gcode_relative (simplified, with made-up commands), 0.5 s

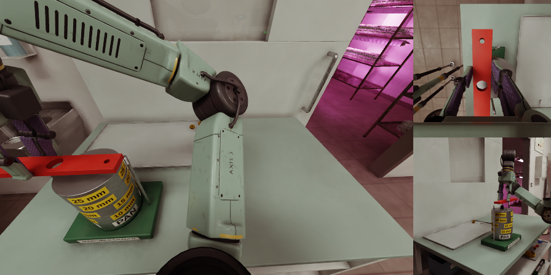R 428 292 293, -1 21 -98, 100 0 -1, 37. Base. Head -3 40. Camera 241 -4 488, 76 -4 -64, -5 -100 0

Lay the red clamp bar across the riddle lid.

G91 G1 X10.3 Y-2.1 Z-1.4 A0.3 B0.0 C0.0 S0.0
